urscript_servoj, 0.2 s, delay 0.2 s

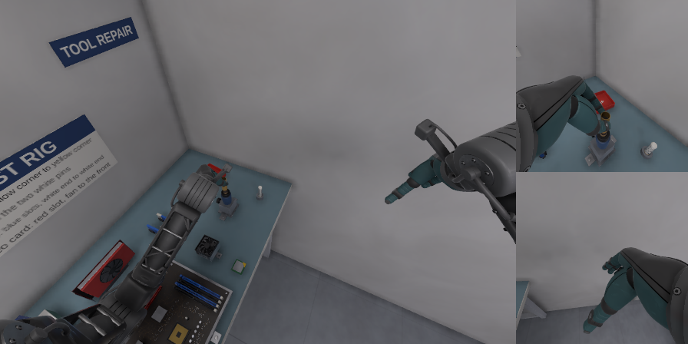R joints 83 22 -63 86 -126 91 -104, 638 -38 1162, -1 29 -96, 96 -26 -9, 96, tips 15 -12 123, 21 106 124, 4 106 125, -13 107 122. L joints 3 18 6 127 -13 -93 86, 514 410 980, 56 -9 -82, -17 -99 0, 5, tips 15 -33 125, 15 -61 126, 7 -44 68, -10 -40 60. Torso joints 364. Base. Camera 223 47 1526, 53 40 -75, 60 -80 0
servoj([1.4521, 0.3885, -1.0911, 1.5021, -2.1981, 1.5926, -1.8208]) # right
rq_move(0) # right
set_thumb([0.015, -0.012, 0.123]) # right
set_index([0.021, 0.106, 0.124]) # right
set_middle([0.004, 0.106, 0.125]) # right
set_ring([-0.013, 0.107, 0.122]) # right
servoj([0.0486, 0.3159, 0.1128, 2.2079, -0.2236, -1.6145, 1.4957]) # left
rq_move(242) # left
set_thumb([0.015, -0.033, 0.125]) # left
set_index([0.015, -0.061, 0.126]) # left
set_middle([0.007, -0.044, 0.068]) # left
set_ring([-0.010, -0.040, 0.060]) # left
set_torso([0.364])
set_base([0.000, 0.000, 0.0000])

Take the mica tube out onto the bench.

servoj([1.4506, 0.3896, -1.0914, 1.5048, -2.1982, 1.5928, -1.8193]) # right
servoj([0.1560, 0.3491, 0.1346, 2.2673, -0.1859, -1.7722, 1.4361]) # left
rq_move(255) # left
set_thumb([0.015, -0.041, 0.123]) # left
set_index([0.016, -0.054, 0.124]) # left
set_middle([0.007, -0.044, 0.066]) # left
set_ring([-0.010, -0.041, 0.059]) # left
